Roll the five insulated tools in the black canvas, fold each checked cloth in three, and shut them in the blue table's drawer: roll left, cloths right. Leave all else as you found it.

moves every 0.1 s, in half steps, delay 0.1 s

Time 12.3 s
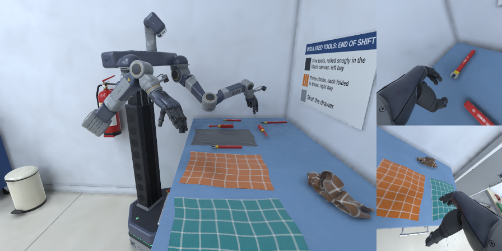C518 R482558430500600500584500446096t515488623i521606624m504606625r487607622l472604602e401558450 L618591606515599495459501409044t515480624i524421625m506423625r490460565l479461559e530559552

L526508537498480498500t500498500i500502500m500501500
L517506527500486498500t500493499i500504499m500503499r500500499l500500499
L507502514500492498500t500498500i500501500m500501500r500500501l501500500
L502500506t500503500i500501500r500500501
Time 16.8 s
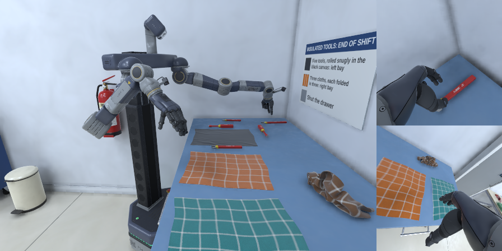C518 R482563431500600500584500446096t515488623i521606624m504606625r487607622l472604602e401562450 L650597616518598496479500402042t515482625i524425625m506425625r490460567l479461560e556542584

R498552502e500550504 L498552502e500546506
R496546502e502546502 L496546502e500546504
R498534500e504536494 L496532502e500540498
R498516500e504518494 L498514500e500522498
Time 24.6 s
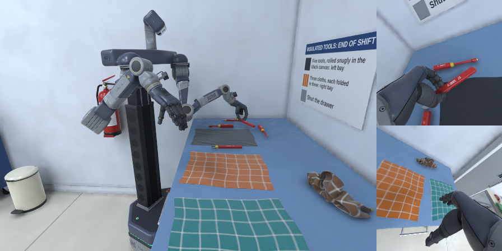C518 R482556430500600500584500446096t515488623i521606624m504606625r487607622l472604602e401555450 L585597576506598481404501474013t515467624i523438625m507440625r490457556l478458551e492575551

L456514468500528500500
L456514468498528502500
L458514470498528502500
L458516470500526500500
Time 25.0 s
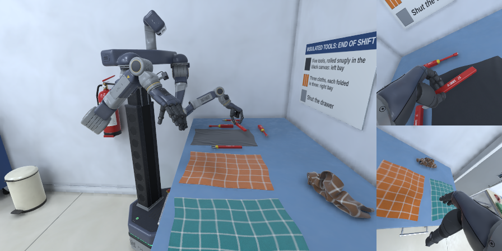C518 R482556430500600500584500446096t515488623i521606624m504606625r487607622l472604602e401555450 L575600568502598481400500494013t515467624i523438625m507440625r490457556l478458551e482580557

L458518470500526500500
L463516472500526500500
L469514476500522500500
L477512483498516502500
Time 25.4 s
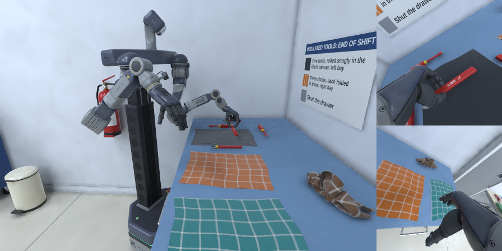C518 R482556430500600500584500446096t515488623i521606624m504606625r487607622l472604602e401555450 L566604561498598481401501514013t515467624i523438625m507440625r490457556l478458551e473583563

L485508489498512502500
L490504495
L494500500500502500500
L498498502
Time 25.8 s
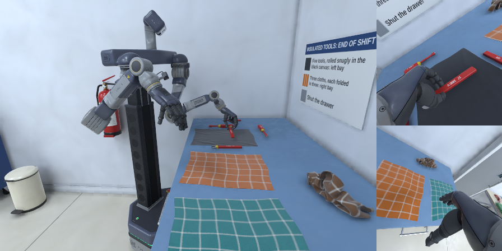C518 R482556430500600500584500446096t515488623i521606624m504606625r487607622l472604602e401555450 L563605559496598481402500521013t515467624i523438625m507440625r490457556l478458551e469583565

hold
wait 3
L502500504
hold
hold
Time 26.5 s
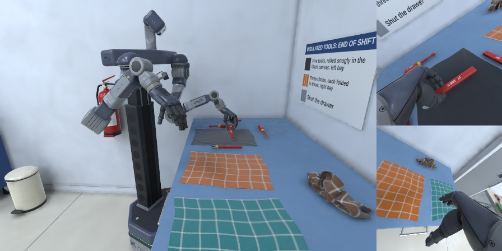C518 R482556430500600500584500446096t515488623i521606624m504606625r487607622l472604602e401555450 L563605559496598481402500521013t515467624i523438625m507440625r490457556l478458551e470583565

hold
L498500504
L496504504
L494506502
L492508502
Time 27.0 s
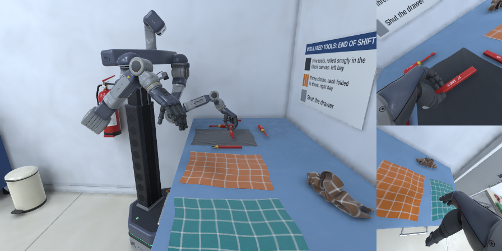C518 R482556430500600500584500446096t515488623i521606624m504606625r487607622l472604602e401555450 L563606559496598481402500521013t515467624i523438625m507440625r490457556l478458551e469583565

L492512504
L490514501
L490514501
L488514503
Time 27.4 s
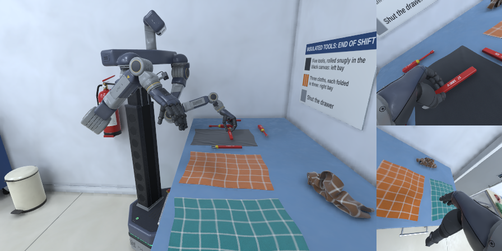C518 R482556430500600500584500446096t515488623i521606624m504606625r487607622l472604602e401555450 L562609559496598481402501521013t515467624i523438625m507440625r490457556l478458551e466582565

L490512503
L492510504
L494508504
hold
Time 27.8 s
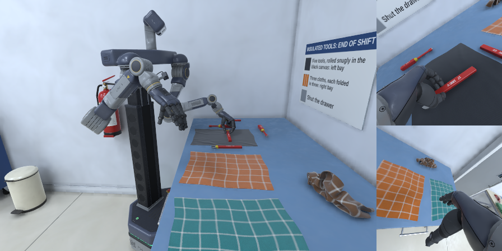C518 R482556430500600500584500446096t515488623i521606624m504606625r487607622l472604602e401555450 L560612559496598481402500521013t515467624i523438625m507440625r490457556l478458551e463581564

L498500502
L498500502
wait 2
Lt503478492i499509497m499512495
Lt501492498i500503499m499504499
